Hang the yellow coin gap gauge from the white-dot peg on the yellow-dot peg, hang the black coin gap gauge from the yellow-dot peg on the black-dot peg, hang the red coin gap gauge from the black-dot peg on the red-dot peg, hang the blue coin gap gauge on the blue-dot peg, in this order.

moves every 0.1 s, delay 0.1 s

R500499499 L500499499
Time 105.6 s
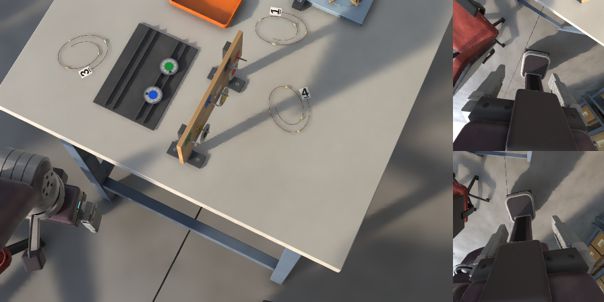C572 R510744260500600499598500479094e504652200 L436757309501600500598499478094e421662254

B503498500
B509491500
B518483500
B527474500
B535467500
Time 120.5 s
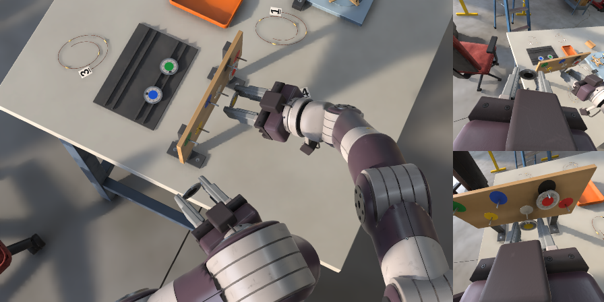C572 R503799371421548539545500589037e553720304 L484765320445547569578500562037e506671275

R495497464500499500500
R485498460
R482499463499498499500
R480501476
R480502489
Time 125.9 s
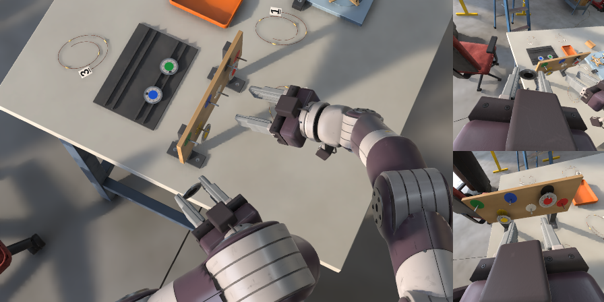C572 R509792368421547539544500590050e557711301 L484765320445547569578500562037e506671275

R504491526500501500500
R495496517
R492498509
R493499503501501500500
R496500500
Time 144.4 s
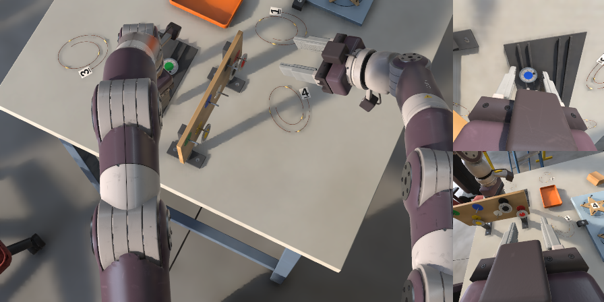C572 R530781388422548540546501589050e568715308 L463820385500600500430500572052e465715335

R526464501 L500502498
R520472501 L500501498500500500474
R513481500
R507489499
hold
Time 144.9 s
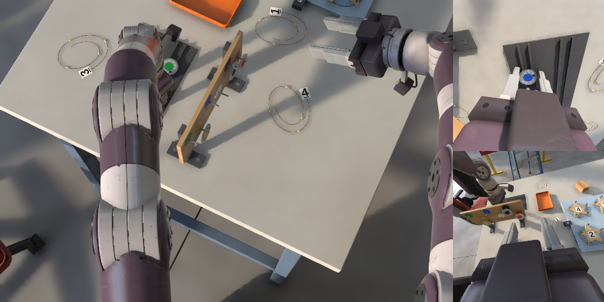C572 R540767389422549540546501589050e575705306 L463822385500600500430500572037e465716335

R501498499
hold
hold
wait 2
L500494499
L500487499
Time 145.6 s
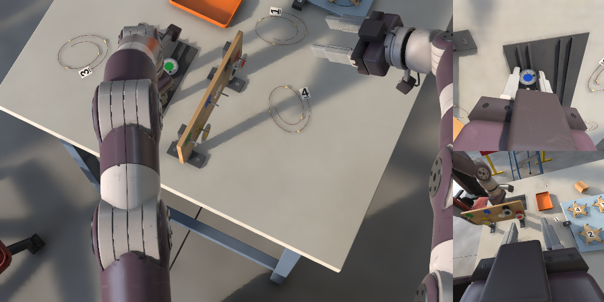C572 R540767389422548540546501589050e575705306 L463822385500600500430500572037e465716335

L500478498
L499472496502500501500
L498470494506500500500
L497469492511499500500
L496467491515498500500
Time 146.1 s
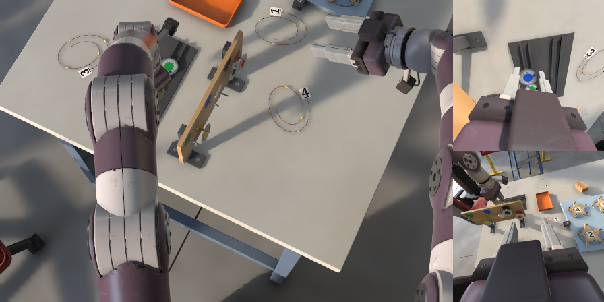C572 R540767389422548539546501589050e575705306 L462810384499600506430495572037e465705332

L496466490517497500500
L497467490518496500500
L498468490518496501500
L499471491518496501500
L501474492518497500500
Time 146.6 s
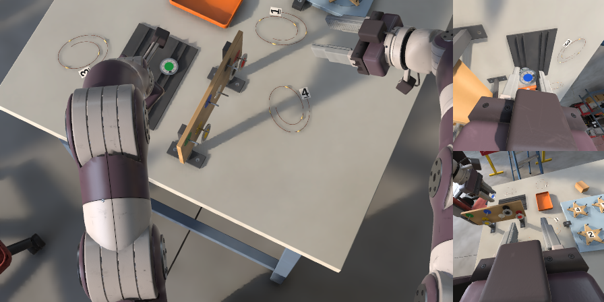C572 R540766389422548539546501589050e575706306 L460793379497593537426473562037e464684319

L501477493518497501500
L501478493518498502500
L502479493519498502500
L504479493519499503500
L505479492519500504500
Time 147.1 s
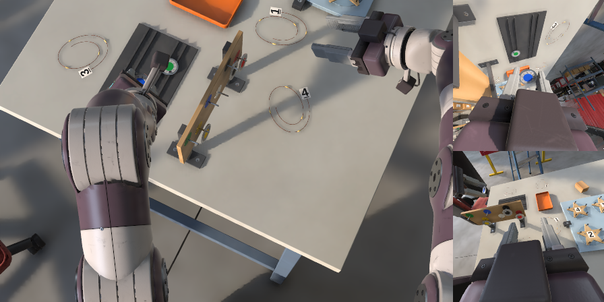C572 R540767389422548539546501589050e575706306 L460782375493575566425453546037e465676310

L506479490518501505500
L509478488518502506500
L511478487517503508500
L515478485516504509500
L518480484515504511500
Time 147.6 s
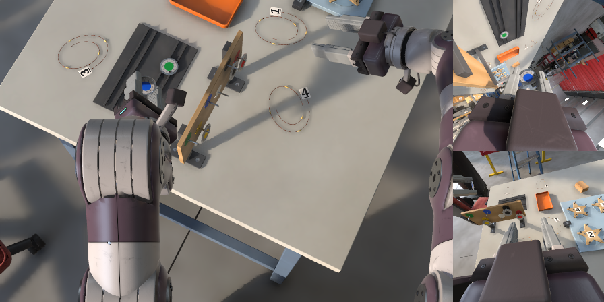C572 R540766389422548540546501589050e575706306 L464771369489550586432433530037e470674306

L522484483514505512500
L525487484513506513500
L527491484512506515500
L527494485511506516500
L528497486509505517500
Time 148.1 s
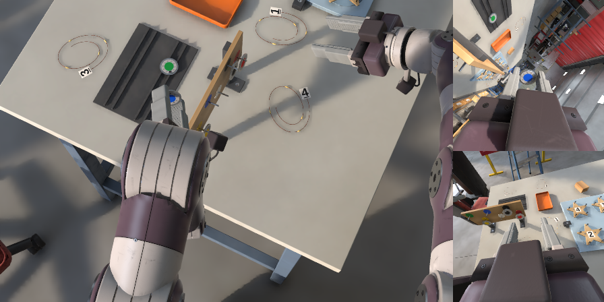C572 R540767389422548540546501589050e575706306 L476764361488527596453414518037e481679306

L528500487508504517500
L529502488507502518500
L528504490505501518500
L527507492503498518500
L524509494501496518500
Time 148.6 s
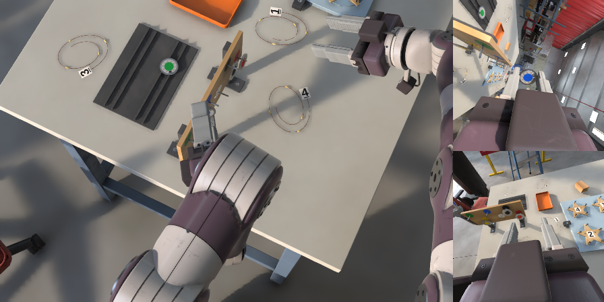C572 R541767389422548540546501589050e575706306 L490764355487511598483402509037e501690304

L521510497499493517500
L518511499498491516500
L515512501497489515500
L512512503496488513500
L508512504495487511500
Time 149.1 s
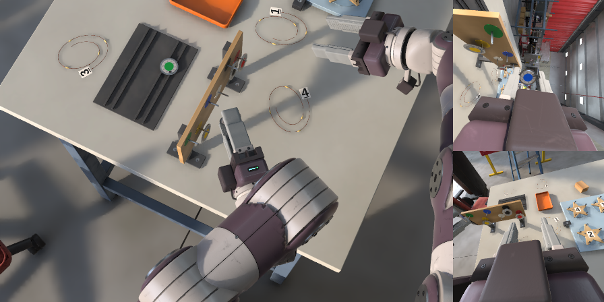C572 R541766389422548540546501589050e575706306 L500770354469507595511401511037e517698299

L506512504494486510500
L505511504494485510500
Re500500501 L504510504494485509500e507514502
L502509503493484507500
L500509503493484506500
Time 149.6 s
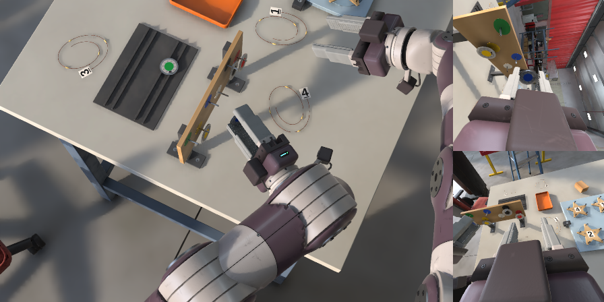C572 R541767389422548540546501589050e575705306 L503777357443508582523406526037e524705299

L500509503493484506500
L500509503494484506500
L500508503494483505500
L499508502493484504500
L498508502493485502500
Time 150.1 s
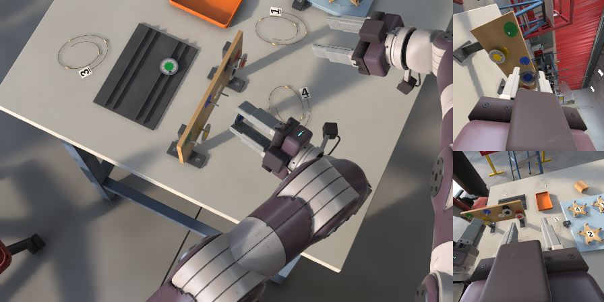C572 R541767389422548540546501589050e575705306 L504782358421510560522413544037e527714303

L496507503494487501500
L491508506497492501500
L486507510499497502500
L487505508
L491502505
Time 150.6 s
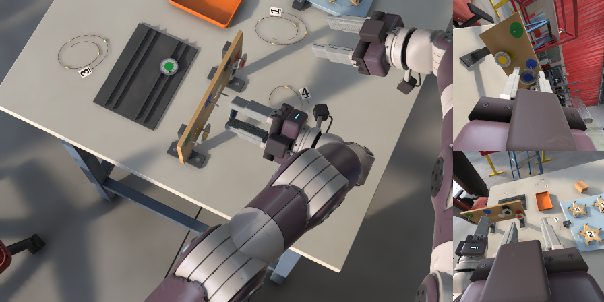C572 R541767389422548540546501589050e575705306 L500786362412511546517417554037e525722309

L495500501
L497499500
hold
hold
hold
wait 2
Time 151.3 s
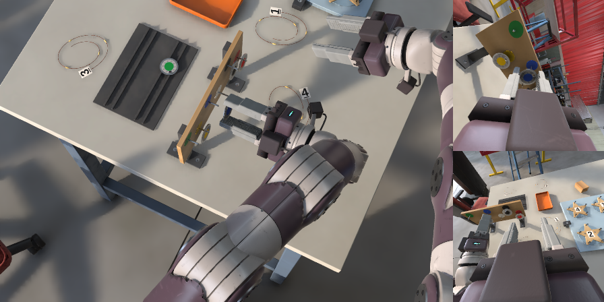C572 R541767389422548540546501589050e575705306 L499786363412511546517417553037e524722310

L498500499
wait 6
L498499499
L496500499
L495501499
L496501499
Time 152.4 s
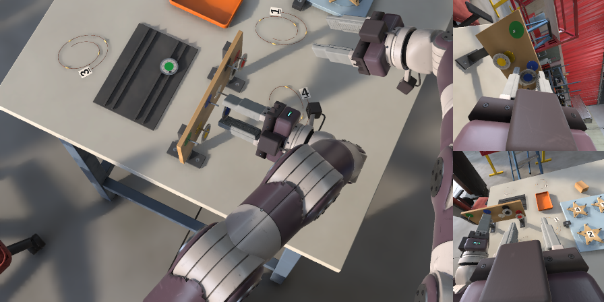C572 R541766389422548540546501589050e575705306 L498787363412511546517417553037e524722311

L496500500
L496499500
L496499500
L497500500
L497500501
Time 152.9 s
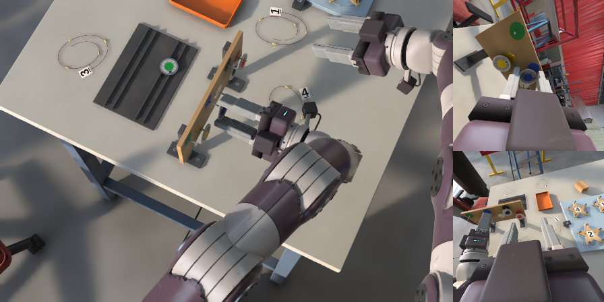C572 R541767389422548540546501589050e575705306 L496787364412511546517417553037e523722311

L497500501
L496499501
L495500501
L495500501
L495500501
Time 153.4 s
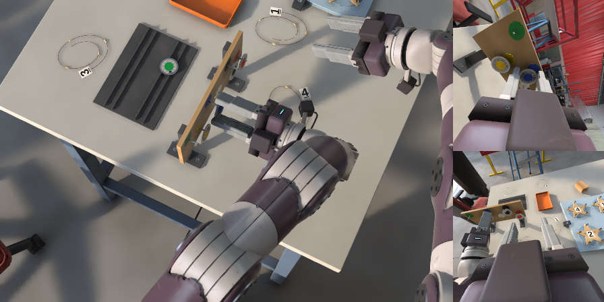C572 R541767389422548540546501589050e575705306 L495787365412511546517417553037e522722312

L496500501
L497500500
hold
hold
hold
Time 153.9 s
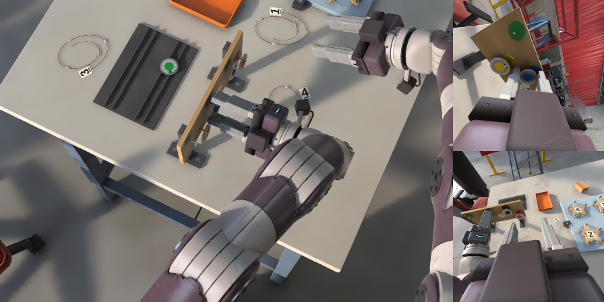C572 R541767389422548540546501589050e575705306 L493788365412511546517417553037e521723313

L499499499500500500510
L499499499500500500509
hold
hold
L502498498
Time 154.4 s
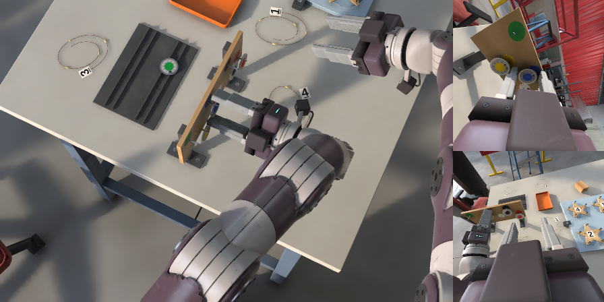C572 R541767389422548540546501589050e575705306 L493788365412511546517417553046e521723313

L505498496
L511497494501500500503
L516495491
L523491488500500500511
L529487484
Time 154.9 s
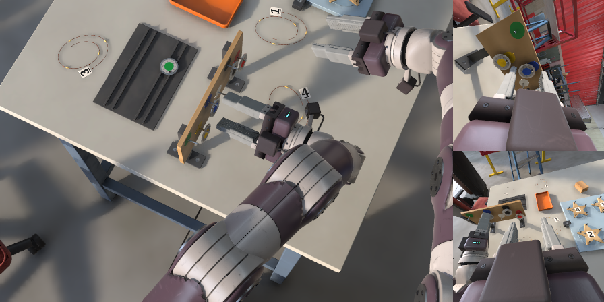C572 R541767389422548540546501589050e575705306 L500786362412511546517417553059e525722309

L531484484500500500508
L529483485
L523486488500499500503
L515491491
L507495495
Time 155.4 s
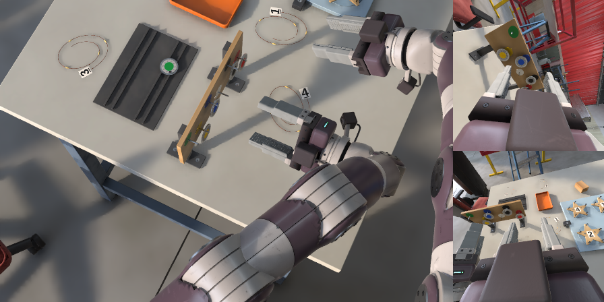C572 R541766389422548540546501589050e575705306 L513779355412512546517417553070e530720303

hold
L499499499501500500500
hold
hold
hold
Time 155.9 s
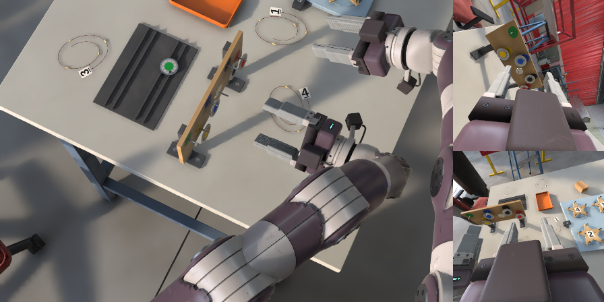C572 R541767389422548540546501589050e575705306 L515779354412511546517417553070e531720302

hold
hold
hold
hold
hold
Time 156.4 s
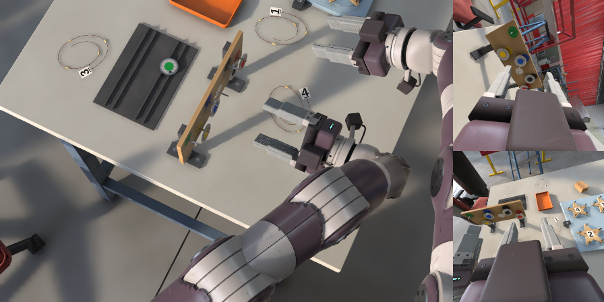C572 R541767389422548540546501589050e575705306 L514779354412511546517417553070e531720302

hold
hold
hold
hold
hold
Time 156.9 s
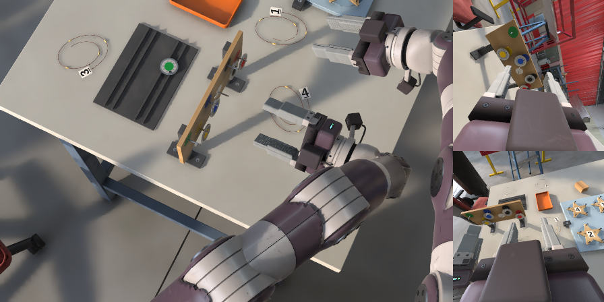C572 R541767389422548540546501589050e575705306 L514779354412511546517417553070e531720302

done
